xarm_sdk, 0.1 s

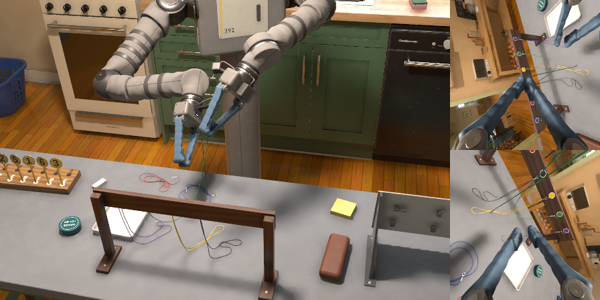R 666 -299 1018, 81 -30 -50, 31 -50 81, 13. L 735 -230 1155, 42 -69 -59, -23 54 -81, 0. Camera 1907 -356 1965, -79 12 -60, 18 98 -5
right.set_servo_cartesian([666.0, -298.9, 1017.9, 121.7, -18.0, 58.6])
right.set_gripper_position(89)
left.set_servo_cartesian([735.2, -229.7, 1154.9, -126.0, 3.8, -151.9])
left.set_gripper_position(0)

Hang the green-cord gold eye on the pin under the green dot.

right.set_servo_cartesian([673.1, -263.1, 1000.3, 141.2, -40.0, 38.2])
left.set_servo_cartesian([735.2, -229.8, 1155.0, -126.0, 3.8, -151.9])
